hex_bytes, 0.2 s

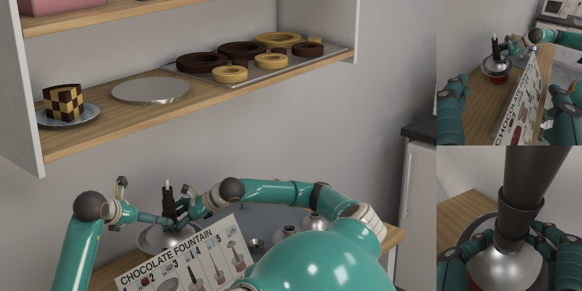R -180 942 1609, -80 55 23, 16 -18 97, 52, tips 0 -33 144, 12 42 147, -12 30 147. L -219 748 1304, 30 56 77, 93 0 -36, 126, tips 0 75 145, 12 -74 147, -12 -74 147. Base. Camera 2002, -1 40 92, 100 4 0

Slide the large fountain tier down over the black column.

7E98077D0800800800B168007638248008008008008DA83B800800800800800800000800800800800800800800800800800800800
